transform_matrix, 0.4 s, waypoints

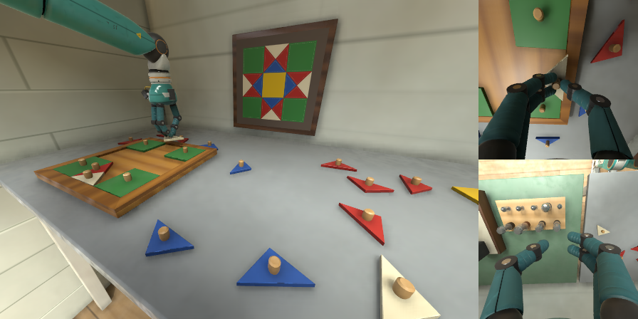R 375 -540 297, -1 0 -100, 0 100 0, 28, tips 0 -23 145, 12 22 147, -12 22 147. L 558 486 72, 1 0 -100, 100 3 1, 4, tips 0 11 146, 12 -10 147, -12 -10 147. Base. Camera 184 41 208, 82 40 -41, 44 -90 0
right matrix: -1.000 0.002 -0.013 0.375 0.002 1.000 -0.002 -0.540 0.013 -0.002 -1.000 0.297; gripper: 0.028; thumb: 0.000 -0.023 0.145; index: 0.012 0.022 0.147; middle: -0.012 0.022 0.147
left matrix: -0.035 0.999 0.008 0.558 0.999 0.035 -0.001 0.486 -0.001 0.008 -1.000 0.072; gripper: 0.004; thumb: 0.000 0.011 0.146; index: 0.012 -0.010 0.147; middle: -0.012 -0.010 0.147
base: 0.000 0.000 0.000

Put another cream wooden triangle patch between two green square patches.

right matrix: -1.000 0.002 -0.014 0.375 0.002 1.000 -0.003 -0.541 0.014 -0.003 -1.000 0.296; gripper: 0.029; thumb: 0.000 -0.024 0.145; index: 0.012 0.023 0.147; middle: -0.012 0.023 0.147
left matrix: -0.040 0.999 0.004 0.557 0.999 0.040 0.006 0.487 0.006 0.004 -1.000 0.071; gripper: 0.001; thumb: 0.000 0.008 0.144; index: 0.012 -0.007 0.146; middle: -0.012 -0.008 0.146
